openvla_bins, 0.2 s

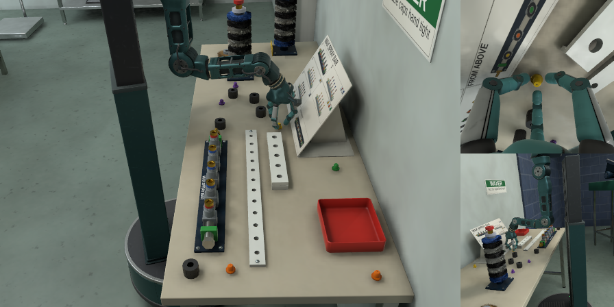R 179 -115 1643, 3 81 58, -100 8 -6, 32, tips 0 -24 152, 21 12 152, -21 12 152. Base. Camera 895, -3 -81 -58

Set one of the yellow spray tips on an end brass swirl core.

128 131 130 128 128 128 55 128 128 128 128 128 128 128 128 128 128 128 128
